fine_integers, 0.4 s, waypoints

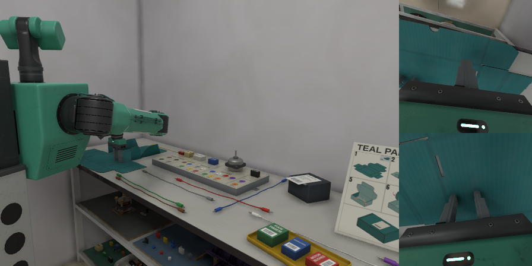R 605 106 795, 1 0 -100, 32 95 0, 33. L 536 305 844, 6 -9 -99, 32 94 -7, 0. Base. Camera -639 -919 1254, 90 39 -19, 40 -92 1
60451,10603,79491,5068,30938,9,3285,53601,30481,84430,4981,30249,-1242,0,0,0,0

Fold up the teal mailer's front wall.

59280,11305,78790,5068,30951,-3,3274,45796,31601,82603,4694,28949,45,12,-1,10,-2
